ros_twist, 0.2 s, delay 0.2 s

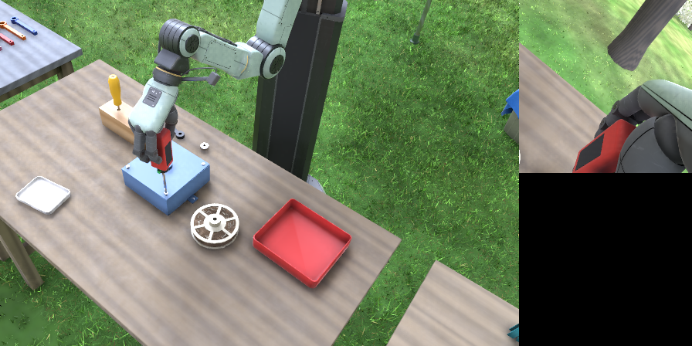R 578 -230 241, -1 2 -100, 95 -32 -1, 35, tips 12 28 148, 30 80 149, 9 84 149, -14 52 67. Camera 1288 113 1021, -67 -10 -74, -22 97 7

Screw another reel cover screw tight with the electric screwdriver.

twist: {linear: {x: -0.001, y: 0.000, z: -0.002}, angular: {x: 0.01, y: 0.01, z: 0.00}}
gripper: {position: 0.020}
thumb: {thumb_x: 0.021, thumb_y: 0.017, thumb_z: -0.015}
index: {index_x: -0.002, index_y: -0.006, index_z: -0.003}
middle: {middle_x: 0.000, middle_y: -0.005, middle_z: -0.005}
ring: {ring_x: 0.000, ring_y: 0.000, ring_z: 0.000}
